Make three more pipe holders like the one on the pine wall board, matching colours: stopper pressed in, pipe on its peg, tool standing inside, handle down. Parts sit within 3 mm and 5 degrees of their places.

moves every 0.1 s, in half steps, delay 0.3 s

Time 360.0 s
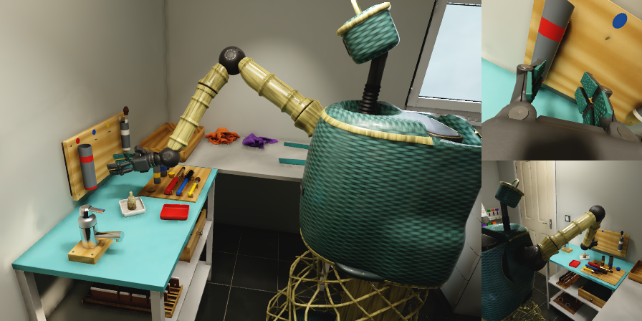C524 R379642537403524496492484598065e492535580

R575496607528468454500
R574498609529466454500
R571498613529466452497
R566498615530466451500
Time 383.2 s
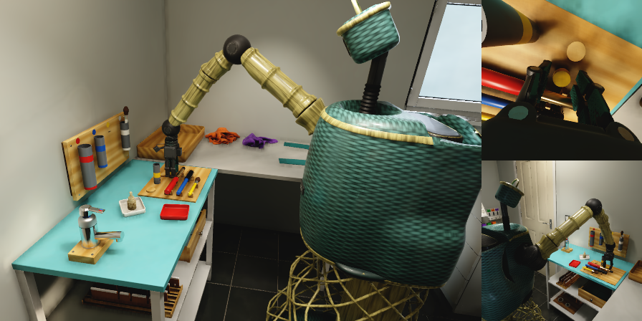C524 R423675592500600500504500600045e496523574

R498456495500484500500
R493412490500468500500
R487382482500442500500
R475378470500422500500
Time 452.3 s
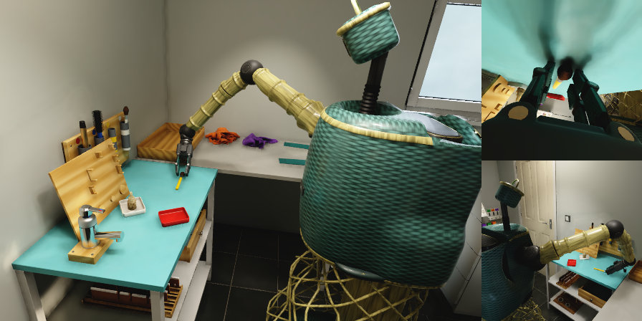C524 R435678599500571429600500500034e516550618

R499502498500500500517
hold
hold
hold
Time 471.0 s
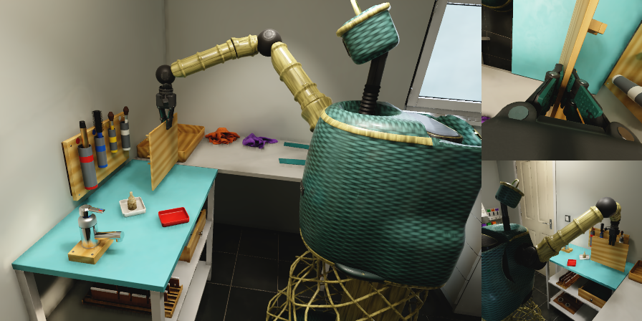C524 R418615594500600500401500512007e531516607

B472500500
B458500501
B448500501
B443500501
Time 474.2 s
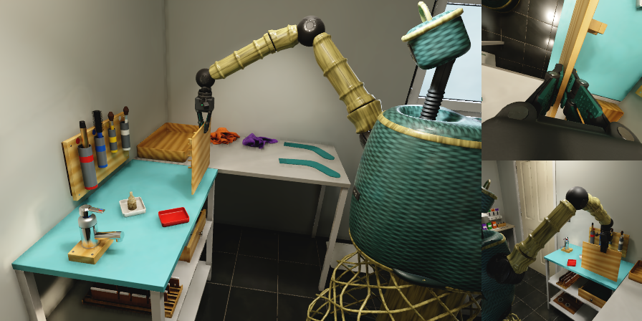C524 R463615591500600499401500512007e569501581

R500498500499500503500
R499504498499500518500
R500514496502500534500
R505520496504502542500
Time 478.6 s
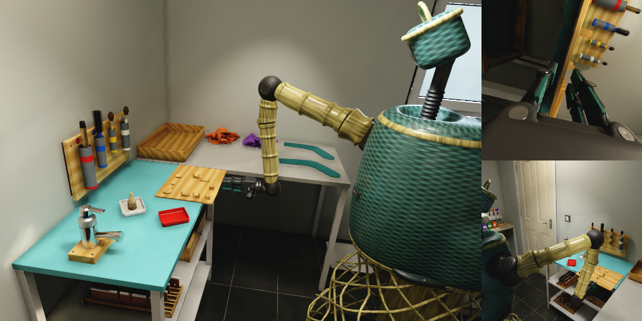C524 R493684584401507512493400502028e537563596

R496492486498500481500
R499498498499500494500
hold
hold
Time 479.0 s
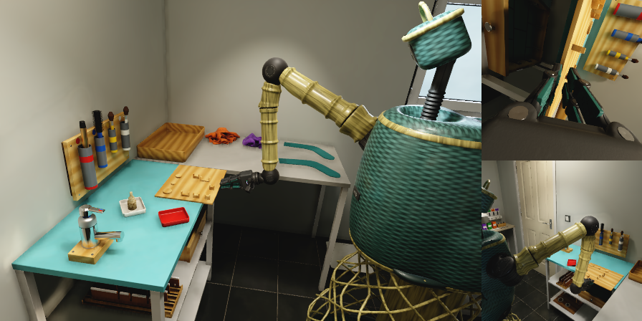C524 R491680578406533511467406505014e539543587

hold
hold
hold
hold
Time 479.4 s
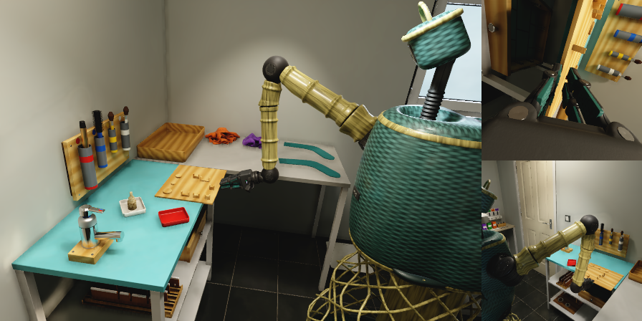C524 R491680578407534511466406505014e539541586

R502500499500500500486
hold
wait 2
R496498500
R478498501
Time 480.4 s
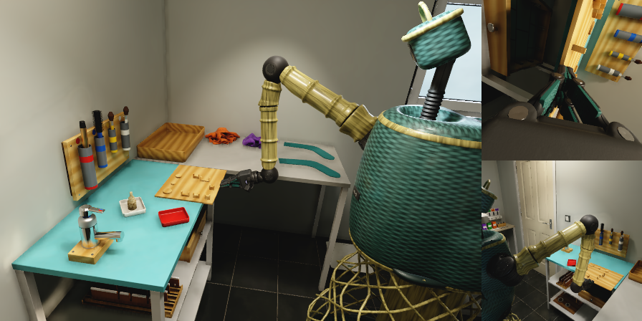C524 R489680578407534511466406505000e539541586

R451502507e494502492
R450502505e493502490
R452502504e493502490
R470502502e495504494
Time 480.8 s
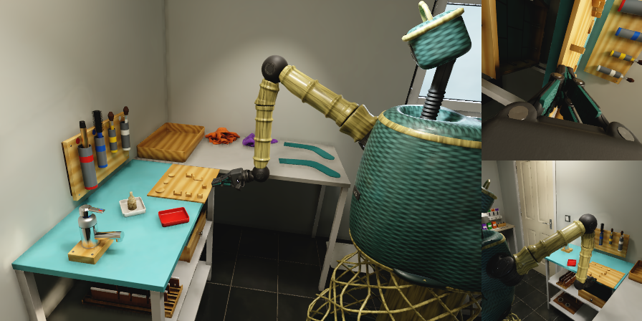C524 R479680580407534511466406505000e538541583

R493500499e499500498
R518484492497500499500e511482504
R531464477492502497517e524458504
R514458443479504492500e529448500
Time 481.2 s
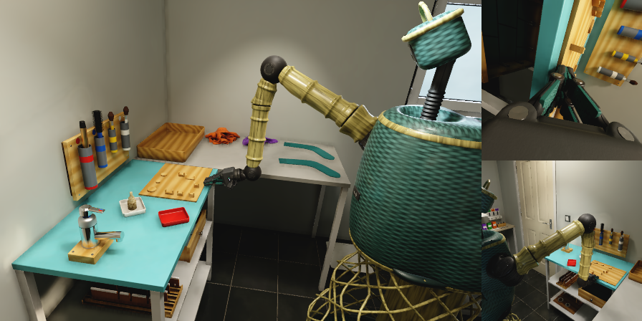C524 R470680581407534511466406505000e537541581

R483466409464504488531e526452495
R462472388452506482500e525458497
R459474380446508478530e526464504
R458476378442512474500e523472507
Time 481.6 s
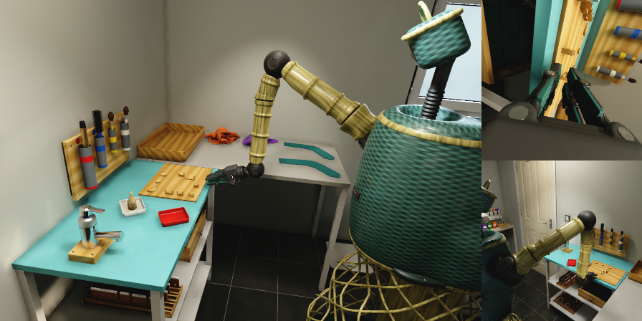C524 R473675575408538510464408512017e540534582

R455480377438516469535e516482506
R451484377436518465500
R449486378436520465529
R448486381441524463500
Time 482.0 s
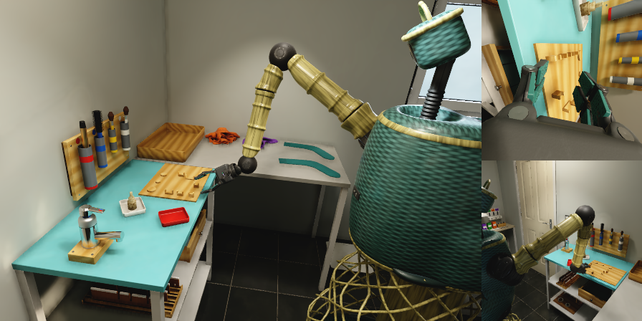C524 R465670551415553499453426548059e545527581

R449488383448524462519
R453488392455520468500
R462492412463516473500
R478496453477510484500
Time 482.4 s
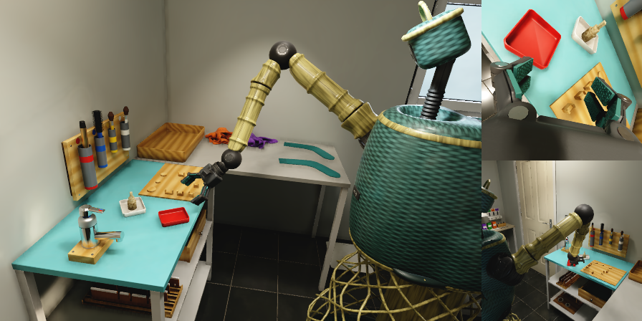C524 R454667525430569484450468581099e543525578

R493498484
hold
hold
hold
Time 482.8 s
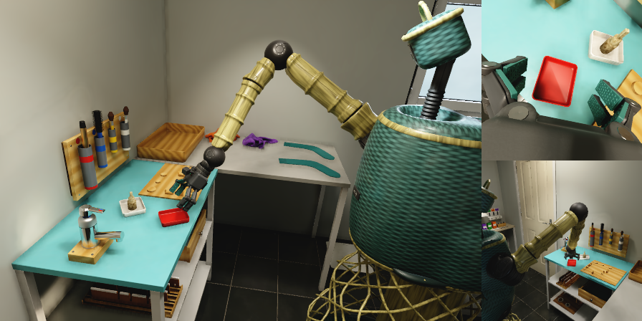C524 R446665507441577473459500591111e538525568

hold
R500502500
R501502502
hold
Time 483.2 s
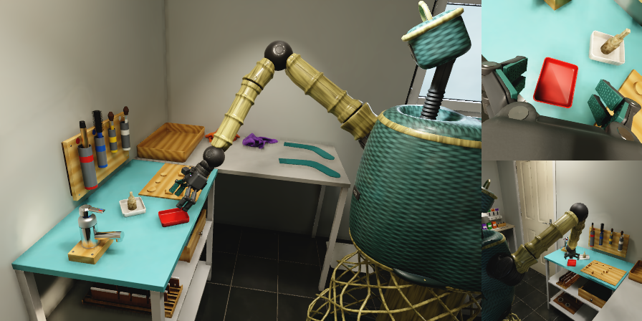C524 R446665507441576473458500591111e538526568

hold
R500500500
hold
R494514496
R485538491
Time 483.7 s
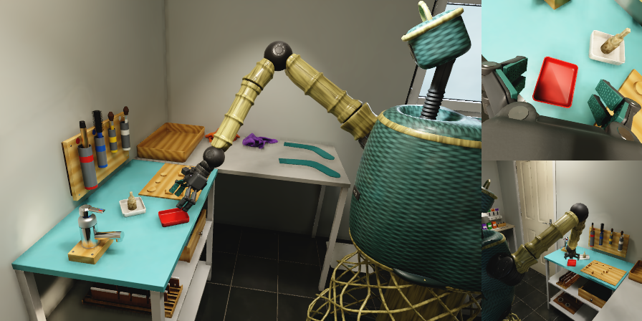C524 R446666507441576473458500591111e538526569

R476558487
R474560486e465560496
R482546489e475546498
Re489522500
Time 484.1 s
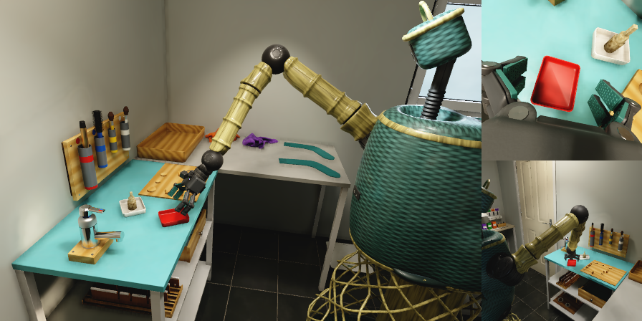C524 R444671506441576473458500591111e536529568

R499502498
hold
R500500500500500500476
R500500500
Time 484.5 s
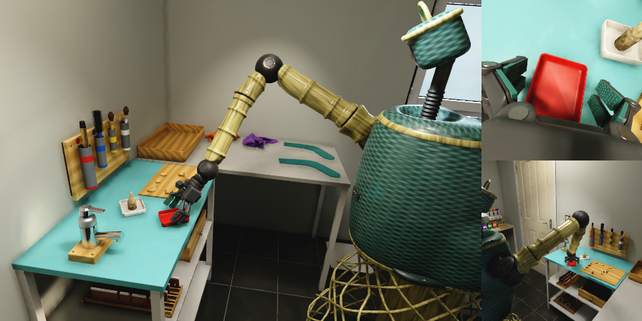C524 R441679504441576473458500591111e530538567

hold
hold
hold
hold
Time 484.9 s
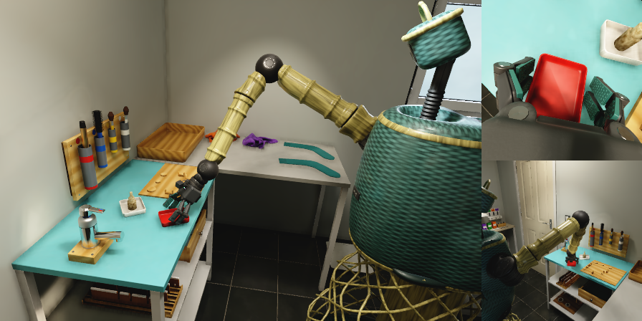C524 R441679504441576473458500591089e530539567

R499498507500508500500
R497498521500522500500
R494498529502532499500e496484471
R493500532502536499500e495482465
R493500532500536500500e493484461
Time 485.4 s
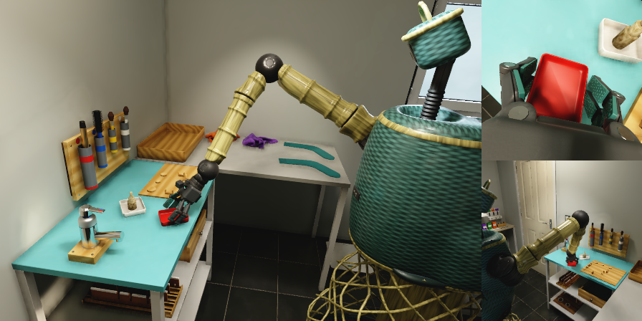C524 R441679505440576475462500593089e530538567

R493500534500536500500e493484461
R495500527500528500516e494488468
Re498494481
hold
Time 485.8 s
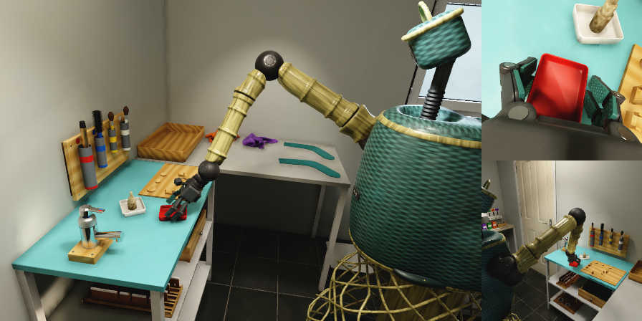C524 R439679513436576492487500599089e529535561

hold
R500498500
hold
hold
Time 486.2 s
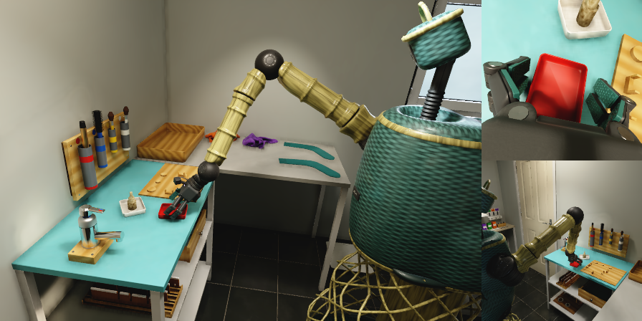C524 R439679515436576497496500600105e529534557

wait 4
R501498497
hold
hold
R500500500
R500492500
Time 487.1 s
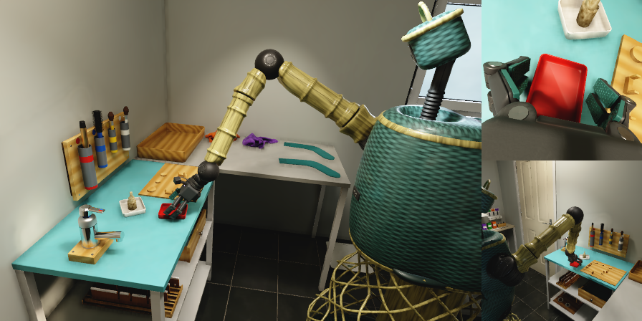C524 R439679515436576497496500600105e529534556

R501456502
R496416502500500500493
R470398502500498500500
R437400507501496502488e525438443
R412406509501494502500
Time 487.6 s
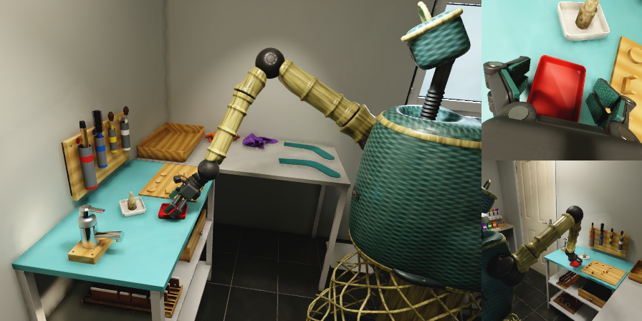C524 R438675515435576497496500600105e530530555

R406410512499494503494
R406408512500494504500
R408408511502496504493
R406410512502496504500
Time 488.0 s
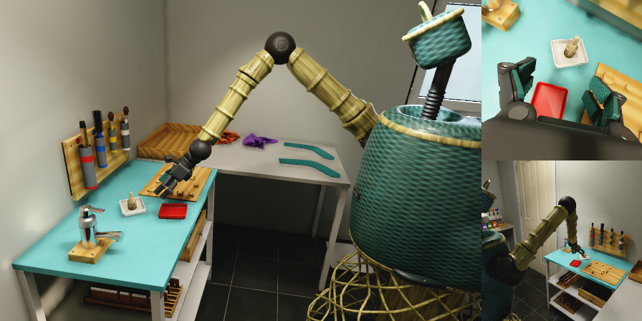C524 R427654517435576496494500600092e536516544

R406410512500496504494
R405410514500496504500
R408410515500494504493
R406412512500494504500e476536462
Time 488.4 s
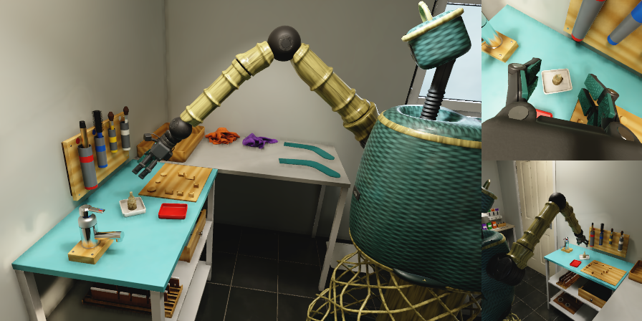C524 R407635519433574493490500599078e536513525

R407412514501496506495
R415420510502496505500
R429432513
R459460507499498503500
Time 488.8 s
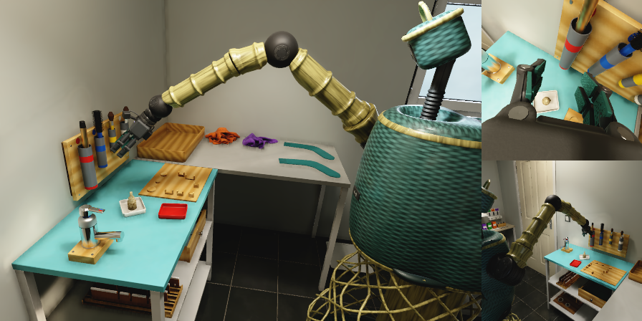C524 R386615522432573490486501599065e532518515

R486486502
hold
hold
R485506496501500502493
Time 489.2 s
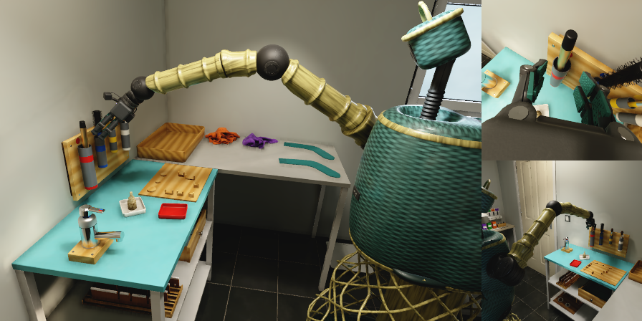C524 R372601524431572488483500599060e526528513

R470512492501500502487
R463516491
R465516490500502500493
R466512489
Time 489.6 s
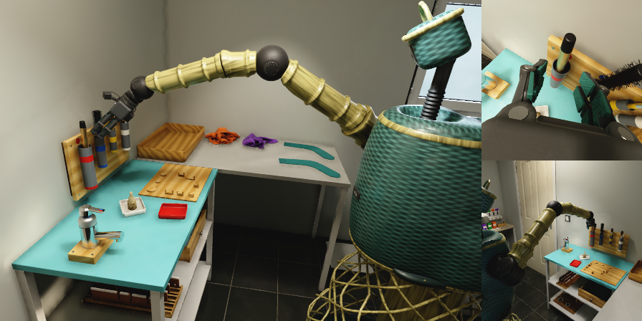C524 R370601524431571488483500599056e525529513

R467510491
R479508497
hold
R502496499
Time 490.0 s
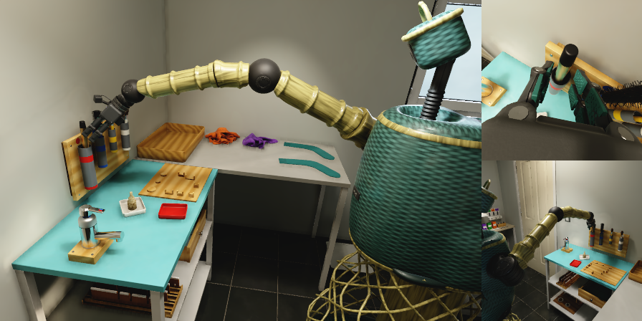C524 R363605521431571489483499599039e520540512

R504496498501500502486
R501500497500500500500
hold
hold
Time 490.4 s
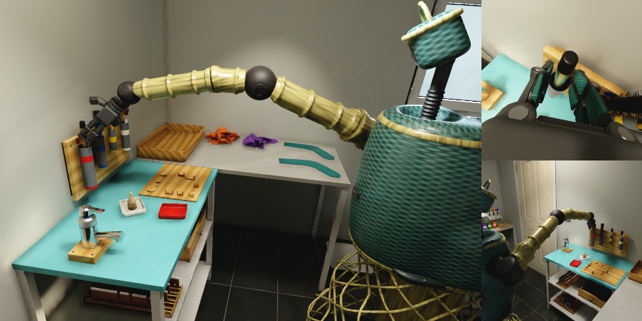C524 R360606521431571489484500599039e518545513

hold
R500498500500500500474
hold
hold
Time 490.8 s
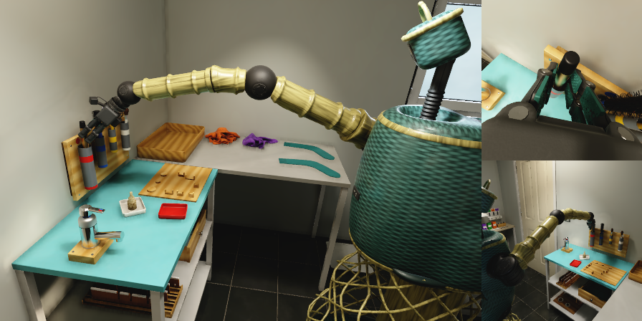C524 R360606521431571489484500599025e518545513

hold
hold
hold
R500500500498500501500
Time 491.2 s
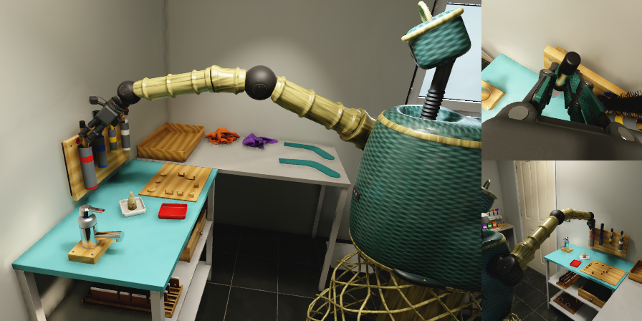C524 R360606521431571489484500599021e518545513

R501500502
R501500502496500502500
hold
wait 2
R499496498
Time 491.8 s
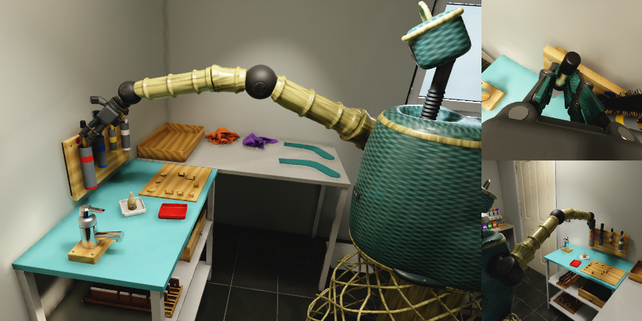C524 R360606521430570487484501599021e518544514

R497494499
R496494500502500499500
R496496500504500500500
hold
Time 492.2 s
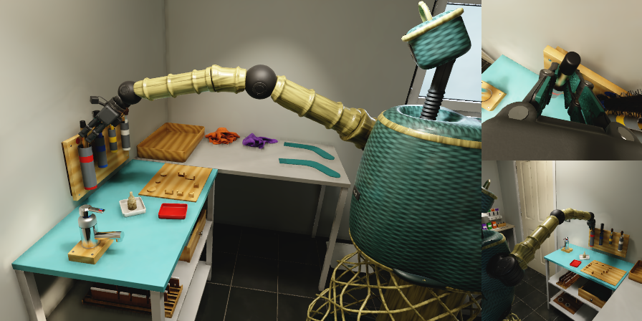C524 R360605521430570487484501599021e518544514

hold
hold
hold
hold
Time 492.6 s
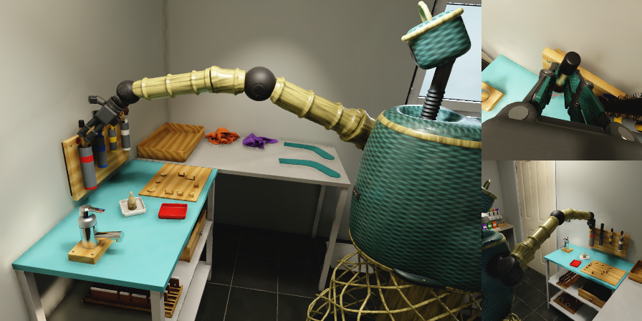C524 R359605521430571489484500599021e517546513

R500498500
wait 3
R502498499498500501500
R504498500496500500500
hold
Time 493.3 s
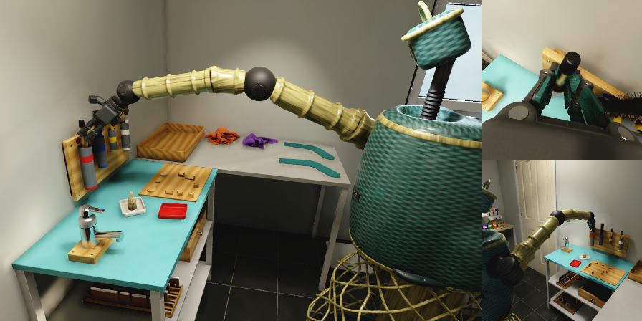C524 R359605521430571489484500599021e517546514

R502500499
R499502498
hold
hold
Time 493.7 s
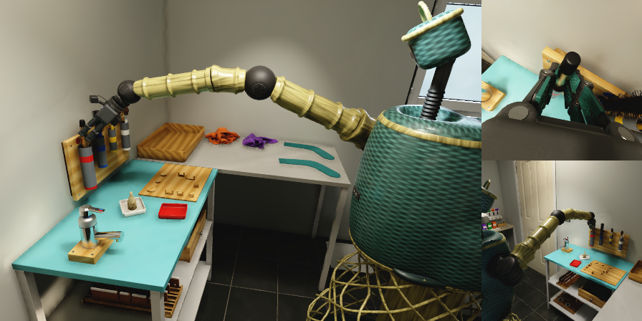C524 R359605521430571487484502599021e518545514

hold
R502498499500500500507
hold
R502498499500500500510
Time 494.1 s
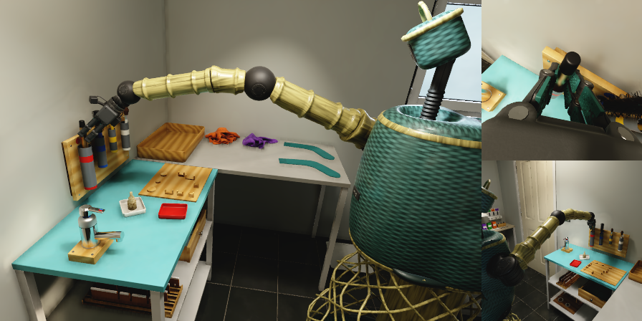C524 R359605521430571487484502599021e517546514

hold
R500500500500500500510
hold
hold
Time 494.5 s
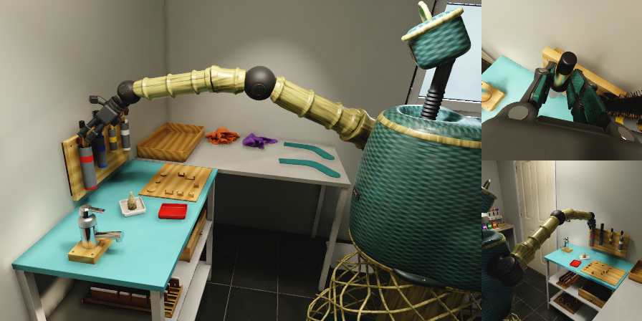C524 R359605521430571487484502599031e518545514

R502498499
R506496499500500500510
R523490503
R542482505500500500509
